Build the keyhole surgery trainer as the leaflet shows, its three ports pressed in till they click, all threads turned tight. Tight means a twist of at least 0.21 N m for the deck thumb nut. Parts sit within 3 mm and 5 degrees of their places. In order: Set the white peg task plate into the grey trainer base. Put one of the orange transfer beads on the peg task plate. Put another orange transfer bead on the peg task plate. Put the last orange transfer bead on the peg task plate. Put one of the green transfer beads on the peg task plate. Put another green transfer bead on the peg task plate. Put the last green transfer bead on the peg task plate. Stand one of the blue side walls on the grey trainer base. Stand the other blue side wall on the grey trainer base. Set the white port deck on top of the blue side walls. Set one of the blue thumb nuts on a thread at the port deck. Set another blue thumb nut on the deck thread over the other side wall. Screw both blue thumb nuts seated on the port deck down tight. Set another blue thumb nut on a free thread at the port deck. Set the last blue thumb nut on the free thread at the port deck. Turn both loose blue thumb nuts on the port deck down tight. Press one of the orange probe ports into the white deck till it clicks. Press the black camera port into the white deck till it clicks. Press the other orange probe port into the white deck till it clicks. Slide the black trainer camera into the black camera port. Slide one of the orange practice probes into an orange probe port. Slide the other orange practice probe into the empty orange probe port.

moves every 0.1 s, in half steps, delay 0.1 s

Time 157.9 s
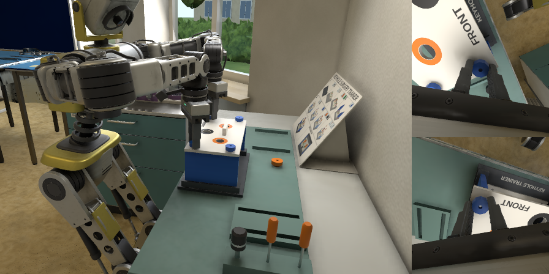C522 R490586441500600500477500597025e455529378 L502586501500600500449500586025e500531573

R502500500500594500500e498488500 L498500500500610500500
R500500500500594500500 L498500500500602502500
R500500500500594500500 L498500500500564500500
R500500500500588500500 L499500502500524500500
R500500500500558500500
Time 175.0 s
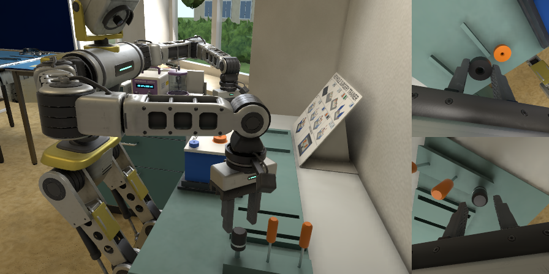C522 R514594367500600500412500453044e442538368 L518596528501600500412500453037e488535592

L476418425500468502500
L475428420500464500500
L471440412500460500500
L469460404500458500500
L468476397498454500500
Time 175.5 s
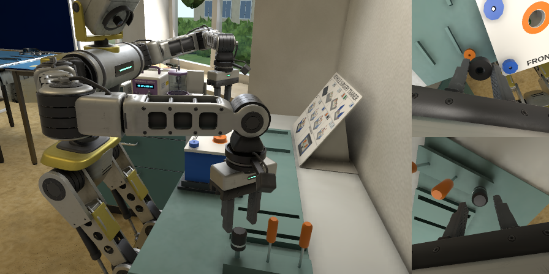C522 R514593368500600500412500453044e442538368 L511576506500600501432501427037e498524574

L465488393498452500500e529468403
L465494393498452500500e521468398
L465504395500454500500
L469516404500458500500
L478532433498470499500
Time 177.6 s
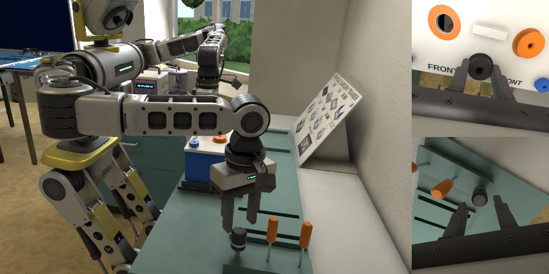C522 R514594367500600500412500453044e442538368 L499584470500600500480500402037e505522542

hold
L500498500
hold
L500500500
L500506500
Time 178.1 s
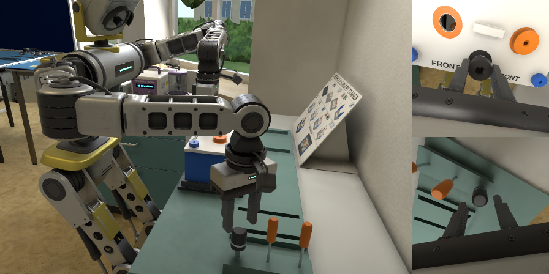C522 R514593367500600500412500453044e442538368 L499581470500600500480500402037e505519542

L500514500
L500524500
L500528500
L500518500
hold
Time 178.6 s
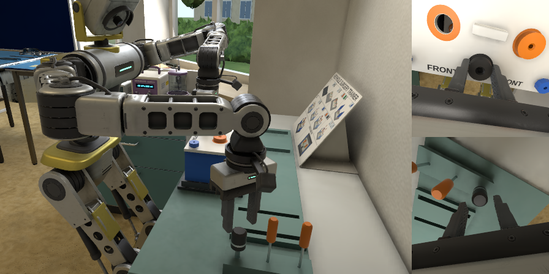C522 R514593368500600500412500453044e442538368 L499586470500600500480500402037e505521542

hold
L500514500
L500524500
L500534500
L500540500
L500540500
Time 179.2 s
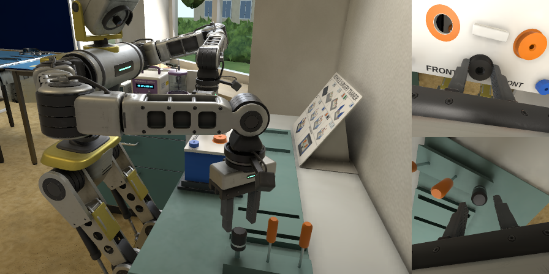C522 R514593368500600500412500453044e442538368 L499586470501600499480500402037e505522542

hold
hold
hold
L500522500
L500510500
L500502500
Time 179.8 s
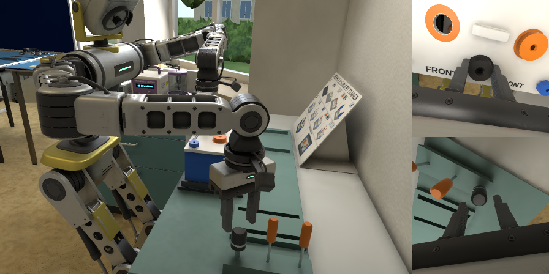C522 R514594368500600500412500453044e442538368 L499586470501600500480500402036e505522542

L500498498
L500496498
hold
hold
L500496500500500502511
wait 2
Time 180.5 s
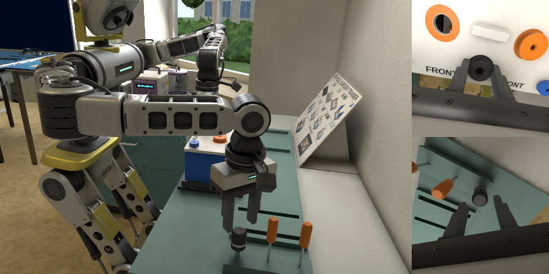C522 R514593367500600500412500453044e442538368 L499586470500600500480500402036e506522542

hold
hold
hold
hold
L500502500
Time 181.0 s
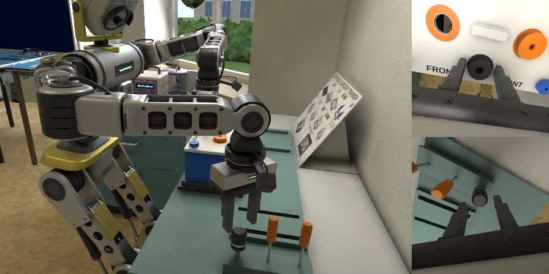C522 R514593367500600500412500453044e442538368 L499586470500600500480500402047e505522542

L500492500
L500472500
L503452514500496500500
L507442537500492500500e489468540
L513454563500488500505e486474565
L518476584500484500500e485492586
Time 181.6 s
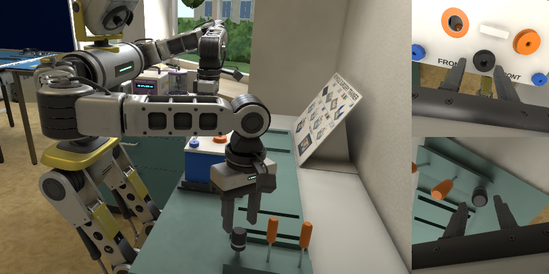C522 R514593367500600500412500453044e442538368 L500575476500600500484500401047e503517550

L519494598500482500500e481506595
L520500602500482500500e474510599
L519502600502482500500e469514596
L519502600502482500500e463516589
L518514594500482500500
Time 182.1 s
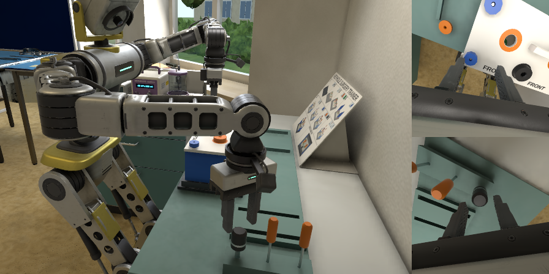C522 R514593367500600500412500453044e442538368 L504574499500600500498500400052e498519571

L516536587500484502500
L514562569502486501500
L511582547502490500500
L507594529
L504598524500496500500e495534514
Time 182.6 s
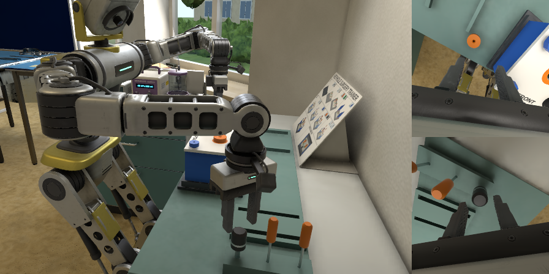C522 R514593367500600500412500453044e442538368 L509586519500600500512500401052e489528589

L503588520500496500500
L503568512
L501542506
hold
L500502500
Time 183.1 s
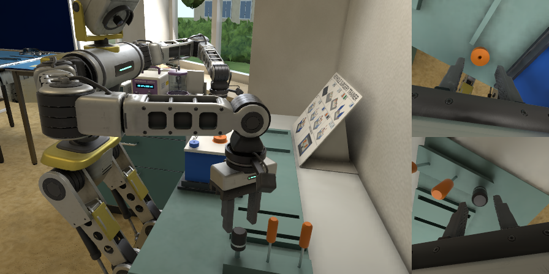C522 R514593367500600500412500453044e442538368 L509607524500600500514500401052e489536591

hold
hold
L500516500
L500534500
L500546500
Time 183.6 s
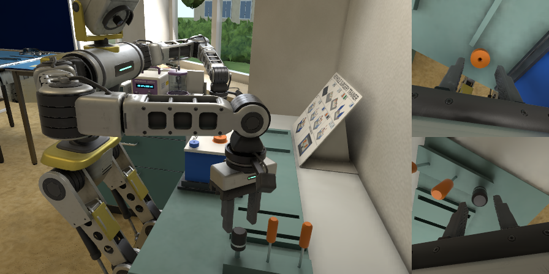C522 R514593367500600500412500453044e442538368 L509610524500600500514500401052e489537591

L500544500
L500534500
L500520500
L500508500
hold
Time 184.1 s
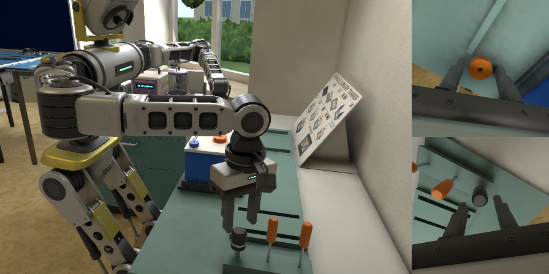C522 R514593367500600500412500453044e442538368 L509618524500600500514500401052e490540590

hold
L500500500500500500460
L500500500500500500460
L500500500500500500460
L500500500500500500490
L500500500500500500490
L500500500500500500490
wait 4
L500480498
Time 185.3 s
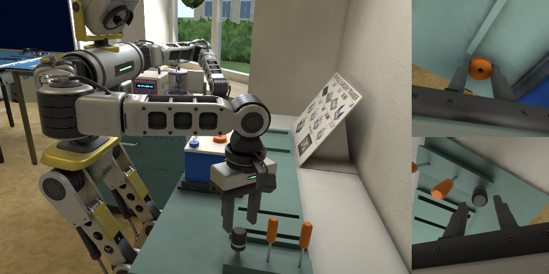C522 R514593367500600500412500453044e442538368 L509618524500600500514500401037e490540590

L499456496
L502428491500502500500e498466499
L503410485
L503400479500504500500
L502400475500506500500
